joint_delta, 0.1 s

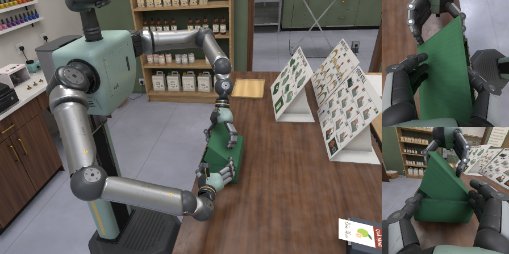R joints 46 49 -76 77 -23 60 116, 530 -115 94, 0 100 -4, 98 0 19, 95, tips 0 -57 145, 23 56 146, 0 56 147, -23 56 147. L joints 87 33 -100 101 -46 9 148, 523 -20 127, 1 -58 -81, -98 14 -11, 69, tips 0 45 144, 23 -43 147, 0 -42 147, -23 -44 146. Torso joints 743. Base. Camera 728 -969 819, -27 81 -53, 96 27 -8

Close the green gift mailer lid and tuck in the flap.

R501498490494504496483504t500495499i500500500m500500500r500500500 L490512497520518466485496t500496500i500500500m500500500r500504500 T499 B500500500
